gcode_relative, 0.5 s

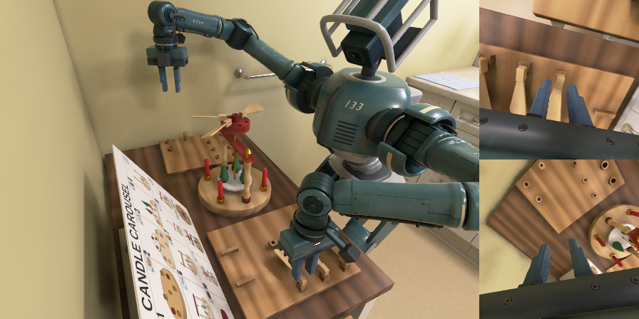R 528 -304 1092, 0 0 -100, -86 51 0, 30. L 414 293 866, 0 5 -100, 100 0 0, 25. Base. Camera 699 553 1388, -37 -75 -55, -90 43 2

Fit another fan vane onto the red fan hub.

T2 G91 G1 X0.1 Y3.1 Z-23.6 A0.2 B-0.5 C0.5 S24.9
